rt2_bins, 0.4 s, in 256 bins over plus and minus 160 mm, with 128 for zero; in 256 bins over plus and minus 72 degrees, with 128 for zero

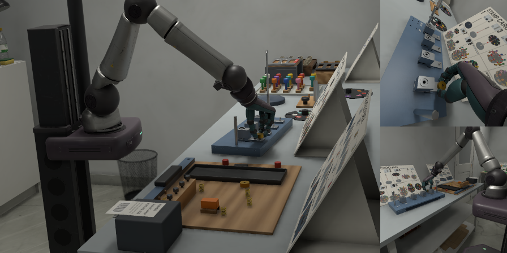R 570 33 57, 1 3 -100, 62 79 3, 19, tips 15 29 124, 24 62 126, 6 63 126, -10 43 56, -22 42 51. Base. Camera 717 -1793 568, -19 95 -25, 98 18 -6

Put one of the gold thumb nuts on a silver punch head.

0 128 128 128 128 128 128 157 128 121 128 128 137 128 128 136 128 128 126 131 127 128 130 128 128 128
